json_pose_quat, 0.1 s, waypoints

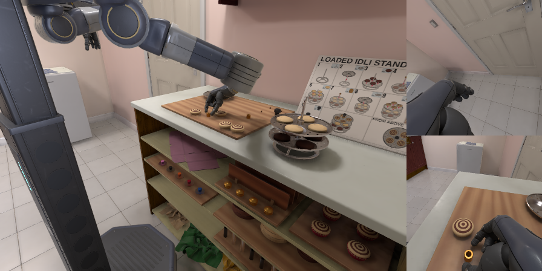R 481 -152 915, -47 18 -86, 34 94 0, 18, tips 15 23 124, 15 70 125, 7 44 74, -10 40 66, -22 39 60. L 335 504 1167, 0 0 -100, -79 -61 0, 96, tips 15 12 123, 21 -106 124, 4 -106 125, -13 -107 122, -28 -104 102. Base. Camera -237 -687 1230, 70 56 -44, 62 -78 -1
{"right": {"position": [0.481, -0.152, 0.915], "rotation": [0.258, -0.169, -0.950, -0.047], "gripper": 0.018, "thumb": [0.015, 0.023, 0.124], "index": [0.015, 0.070, 0.125], "middle": [0.007, 0.044, 0.074], "ring": [-0.010, 0.040, 0.066], "little": [-0.022, 0.039, 0.060]}, "left": {"position": [0.335, 0.504, 1.167], "rotation": [0.001, -0.898, 0.439, -0.001], "gripper": 0.096, "thumb": [0.015, 0.012, 0.123], "index": [0.021, -0.106, 0.124], "middle": [0.004, -0.106, 0.125], "ring": [-0.013, -0.107, 0.122], "little": [-0.028, -0.104, 0.102]}, "base": [0.000, 0.000, 0.000]}

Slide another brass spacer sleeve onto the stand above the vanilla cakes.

{"right": {"position": [0.479, -0.151, 0.911], "rotation": [0.252, -0.166, -0.952, -0.046], "gripper": 0.015, "thumb": [0.015, 0.024, 0.124], "index": [0.015, 0.068, 0.125], "middle": [0.006, 0.044, 0.074], "ring": [-0.010, 0.040, 0.067], "little": [-0.021, 0.039, 0.060]}, "base": [0.001, 0.000, 0.001]}
